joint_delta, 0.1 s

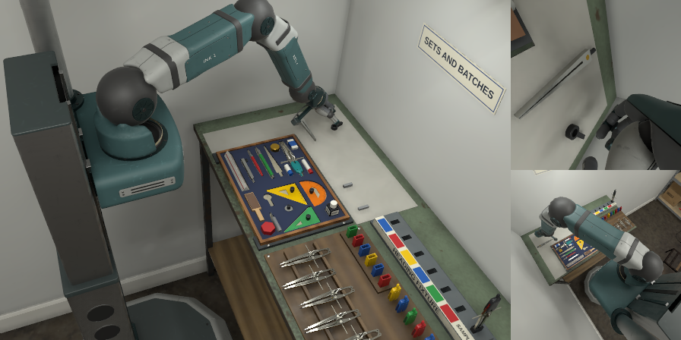R joints -23 76 75 -19 -72, 720 244 871, 65 -35 -67, 28 94 -22, 17, tips 17 25 106, 17 69 107, 7 44 74. Torso joints 808. Base. Camera -33 -840 1893, 29 66 -70, 93 -38 3

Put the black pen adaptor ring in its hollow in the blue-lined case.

R498547448463538501t500500500i500500500m500500500 B500500500
